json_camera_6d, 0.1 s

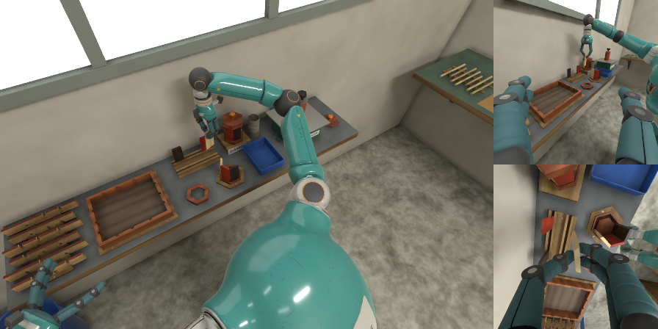R -147 -122 1038, 0 63 78, 75 52 -41, 1, tips 0 -9 144, 12 10 146, -12 10 146. L -420 271 661, 32 -70 64, 94 28 -17, 126, tips 0 75 145, 12 -74 147, -12 -74 147. Base. Camera 937, 0 -62 -78
{"right": {"position": [-0.147, -0.122, 1.038], "rotation": [0.664, -0.582, 0.470, 0.748, 0.520, -0.413], "gripper": 0.001, "thumb": [0.000, -0.009, 0.144], "index": [0.012, 0.010, 0.146], "middle": [-0.012, 0.010, 0.146]}, "left": {"position": [-0.420, 0.271, 0.661], "rotation": [0.060, -0.661, -0.748, 0.944, 0.280, -0.172], "gripper": 0.126, "thumb": [0.000, 0.075, 0.145], "index": [0.012, -0.074, 0.147], "middle": [-0.012, -0.074, 0.147]}, "base": [0.000, 0.000, 0.000]}

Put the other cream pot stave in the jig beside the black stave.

{"right": {"position": [-0.098, -0.110, 1.021], "rotation": [0.539, -0.656, 0.528, 0.842, 0.409, -0.352], "gripper": 0.000, "thumb": [0.000, 0.020, 0.126], "index": [0.012, -0.015, 0.133], "middle": [-0.012, -0.015, 0.133]}, "left": {"position": [-0.420, 0.271, 0.661], "rotation": [0.060, -0.661, -0.748, 0.945, 0.280, -0.172], "gripper": 0.126, "thumb": [0.000, 0.075, 0.145], "index": [0.012, -0.074, 0.147], "middle": [-0.012, -0.074, 0.147]}, "base": [0.000, 0.000, 0.000]}
